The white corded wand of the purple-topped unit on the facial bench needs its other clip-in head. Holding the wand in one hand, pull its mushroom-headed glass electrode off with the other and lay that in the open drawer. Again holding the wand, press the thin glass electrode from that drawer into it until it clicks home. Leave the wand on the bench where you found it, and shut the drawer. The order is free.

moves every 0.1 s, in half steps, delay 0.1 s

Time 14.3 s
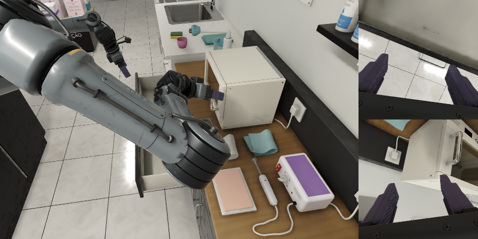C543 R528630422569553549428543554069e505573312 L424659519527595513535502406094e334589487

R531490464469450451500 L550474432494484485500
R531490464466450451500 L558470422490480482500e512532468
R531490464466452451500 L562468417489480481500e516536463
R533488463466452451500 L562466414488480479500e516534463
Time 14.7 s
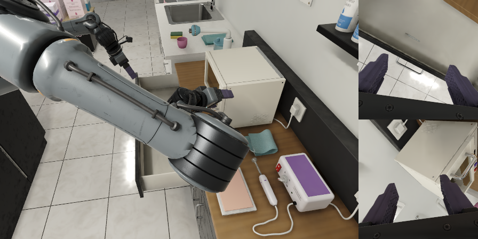C543 R535628414565542563439578511069e507563303 L436652503538592512548491413094e336596481

R532490461465452449500 L560466415486480480500e519534460
R531492460465452449500 L562466417486482480500e523534460
R531490460466452451500 L562466417485482481500e525532459
R532492459464450452500 L560466415482482481500e527532455
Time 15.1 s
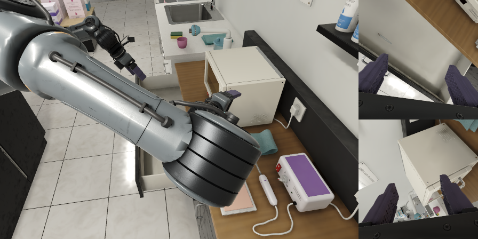C543 R542626405555537575477593471069e506553293 L449645483550586508558474423094e341603472

R533492456464450452500 L562466414482482481500e527530450
R533492453466452453500 L560468415482484481500e528528449
R535494452466450453500 L560466415480484482500e527526448
R537494451467448452500 L560464415479484483500e530524448
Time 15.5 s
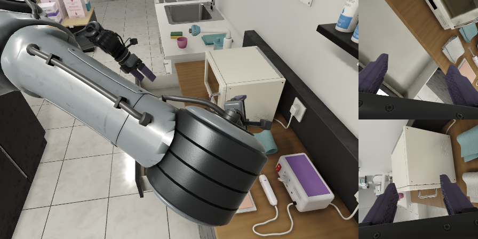C543 R549624396541541581520583448069e504546286 L461638466560580504562457434094e346608463

R539492447467448452500 L560464415479486483500e528520449
R541492443468446454500 L560466415477486484500e528516452
R543492439471444457500 L560466415474486484500e527512457
R547492434473442458500 L560464415474488484500e528510464
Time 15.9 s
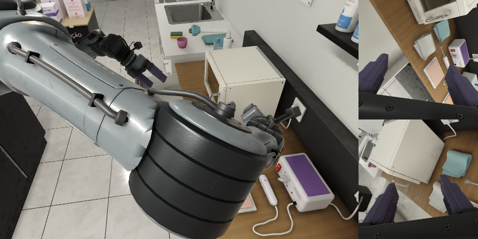C543 R559622382520552583572549452069e501539281 L476629445570571497562437453094e354614449

R549490430476440458500 L558464414475490485500e532508466
R554488424482440459500 L559464413474490486500
R558486422490440464500 L559466416473490489500
R556486425499446467500 L556466418473490489500
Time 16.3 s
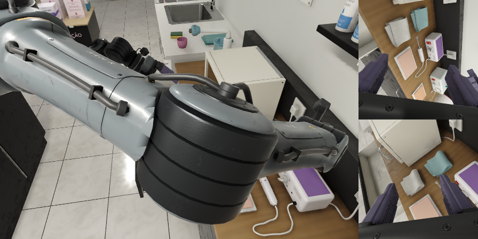C543 R569620367503560580596521481069e503537283 L488622427576564490559425470094e360615443

R552486435505456472500 L550470424474492491500e540502463
R538492450505468479500 L536478443481496494500
R525494469505480487500 L524484464488498496500
R510498486504490495500 L510492483494498499500
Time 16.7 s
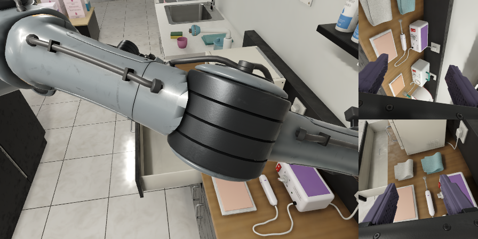C543 R579617353489558581599501513069e509538293 L498616412580558483556418487094e370615435

hold
hold
hold
R500502500
